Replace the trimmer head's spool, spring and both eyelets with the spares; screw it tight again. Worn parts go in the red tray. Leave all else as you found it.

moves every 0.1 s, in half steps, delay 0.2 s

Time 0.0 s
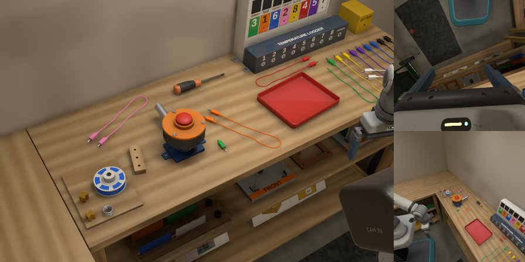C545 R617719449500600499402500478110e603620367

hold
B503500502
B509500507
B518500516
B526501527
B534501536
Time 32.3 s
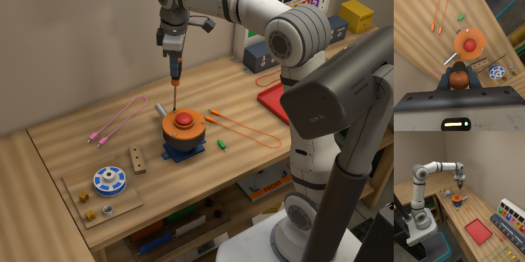C545 R493702506501600500513500401031e553626438

R497506505500380500500
R497506505500380500500
R496506502500382500500
R496506502500394500500
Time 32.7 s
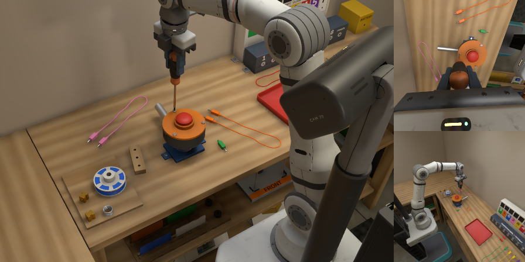C545 R493702507500600500589500455031e552626438

R497506501500432500500
hold
hold
hold
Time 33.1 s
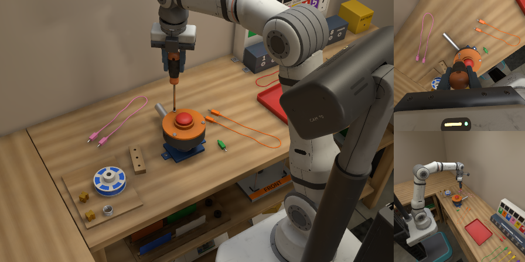C545 R493702507500600500600500493031e552626439

R500500500
R502494501500506500500
R503492499502542501500
R503492499502584501500
R504494498499608502500
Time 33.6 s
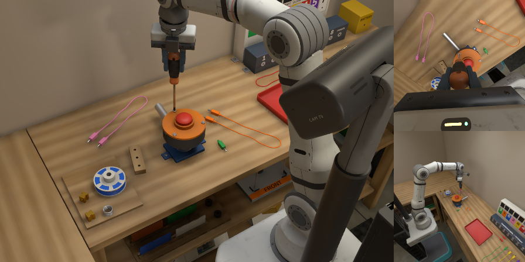C545 R493702507500600500599500488031e553626438

R503498499499616502500
R502500497500618500500
R502498494500618500500
R501498496499618502500
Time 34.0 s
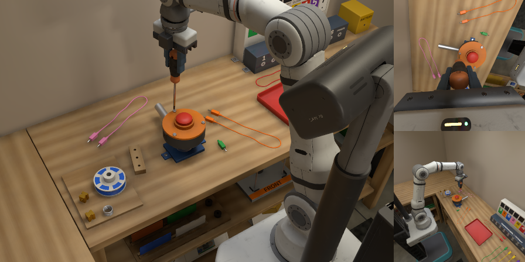C545 R493701507500600500561500421031e553626438

R499498497499618502500
R499500497499618502500
R498500496500618500500
R498498496500618500500
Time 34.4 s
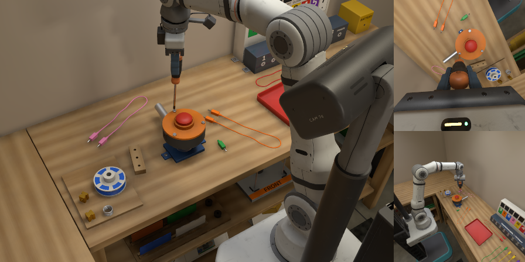C545 R493701506500600500469500405031e553626437

R498498496499618502500
R497500498499620502500
R497500498499620502500
R496500499500618500500
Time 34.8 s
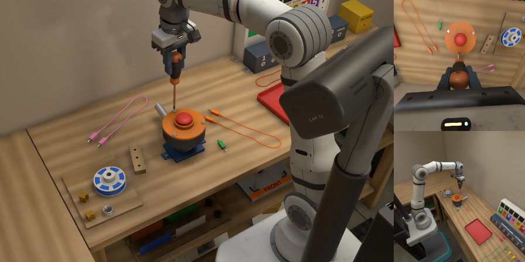C545 R493701506500600500407500463031e553626437

R497498501500618500500
R497498501499618502500
R497500501499618502500
R498500503500618500500
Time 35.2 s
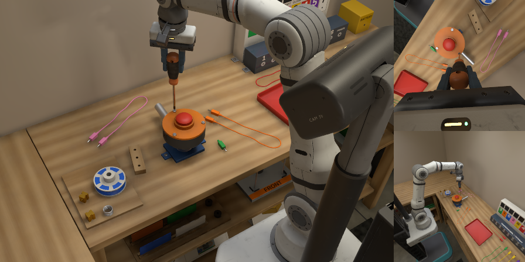C545 R492701506500600500407500537031e553626437

R498500503500618500500
R499502502502614501500
R501504503502604501500
R500508500500566500500
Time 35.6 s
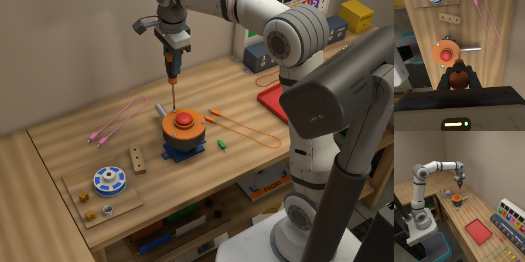C545 R491701506500600500468500595031e552626438

R500512500500518500500
R501508498500460500500
R501506498500414500500
R501506498498390499500
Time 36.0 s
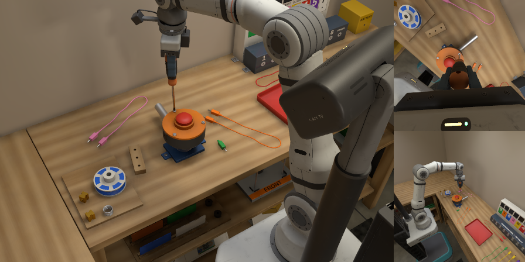C545 R491702506500600500501500600031e552626438

R501506498501382498500
R501506498501380498500
R503506499501378498500
R503506499501378498500
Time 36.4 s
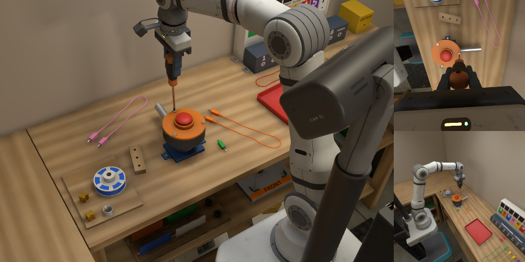C545 R492702506500600500430500572031e552626438

R503506499500380500500
R503506502501380498500
R503506502501378498500
R502506504500378500500
